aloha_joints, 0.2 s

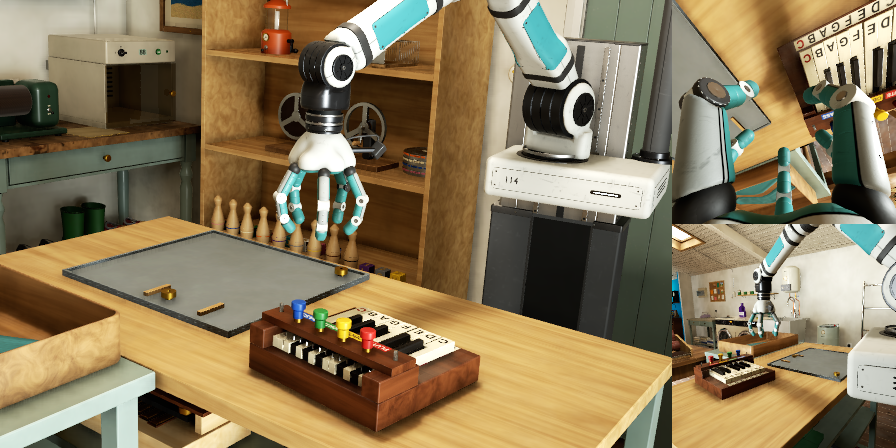R joints 23 37 83 0 59 -19, 629 -238 1005, 1 0 -100, 100 -6 1, 89, tips 0 -58 147, 47 -15 147, 30 42 147, -28 39 147, -47 -15 147. Torso joints 703. Base. Camera 1770 367 1358, -86 -43 -26, -46 89 5
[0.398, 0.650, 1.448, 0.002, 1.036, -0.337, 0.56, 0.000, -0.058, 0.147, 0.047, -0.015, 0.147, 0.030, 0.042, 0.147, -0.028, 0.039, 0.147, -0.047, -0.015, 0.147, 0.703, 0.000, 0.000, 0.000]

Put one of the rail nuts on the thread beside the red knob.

[0.433, 0.589, 1.548, -0.002, 1.003, -0.422, 0.44, 0.000, -0.048, 0.147, 0.035, -0.011, 0.147, 0.023, 0.032, 0.147, -0.021, 0.029, 0.147, -0.035, -0.012, 0.147, 0.703, 0.000, 0.000, 0.000]
